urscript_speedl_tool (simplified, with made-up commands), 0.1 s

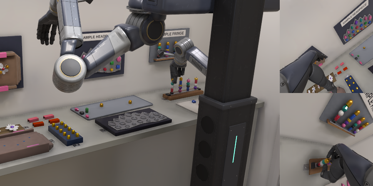R 193 533 1820, 0 100 4, -6 -4 100, 12, tips 18 28 107, 17 66 108, 6 43 73, -9 40 63, -21 39 59. L -284 284 1376, 0 100 0, 57 0 -82, 96, tips 15 12 123, 21 -106 124, 4 -106 125, -13 -107 122, -28 -104 102. Base. Camera 1434, 2 31 95, 100 -6 0

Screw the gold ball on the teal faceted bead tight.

right: speedl(in_tool([0.003, 0.007, -0.001, -0.01, 0.10, -1.76]), a=5)
right: rq_move(222)
right: set_thumb([0.000, 0.000, 0.000])
right: set_index([0.000, 0.000, 0.000])
right: set_middle([0.000, -0.001, 0.013])
right: set_ring([-0.005, 0.000, 0.010])
right: set_little([0.000, 0.000, 0.000])
left: speedl(in_tool([0.000, 0.000, 0.000, 0.00, 0.00, 0.00]), a=5)
left: rq_move(0)
left: set_thumb([0.000, 0.000, 0.000])
left: set_index([0.000, 0.000, 0.000])
left: set_middle([0.000, 0.000, 0.000])
left: set_ring([0.000, 0.000, 0.000])
left: set_little([0.000, 0.000, 0.000])
set_base([0.000, 0.000, 0.00])
